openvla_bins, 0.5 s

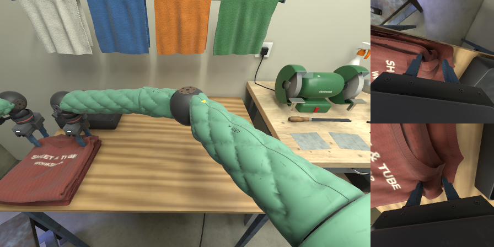R -466 75 792, 0 75 66, 0 -66 75, 50. L -672 75 791, -1 75 66, -1 -66 75, 50. Base. Head 0 41. Camera 1433, 1 -75 -66

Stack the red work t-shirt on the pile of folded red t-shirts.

128 125 134 128 128 128 148 128 125 134 128 128 128 149 128 128 128 128 128
